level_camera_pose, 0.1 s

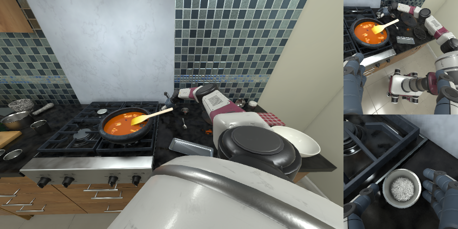R -61 517 826, -50 76 41, 64 0 77, 81, tips 0 -50 145, 23 49 147, 0 49 147, -23 49 147. L -391 22 127, 59 65 48, 78 -32 -53, 126, tips 0 76 145, 23 -74 147, 0 -74 147, -23 -74 147. Camera 1459, 0 57 82, 100 0 0
R485629456450576541564500577081t500500500i500500500m500500500r500500500 L402506282559565548578468447126t500500500i500500500m500500500r500500500

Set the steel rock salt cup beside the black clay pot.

R485629456450576541564500577082t500501501
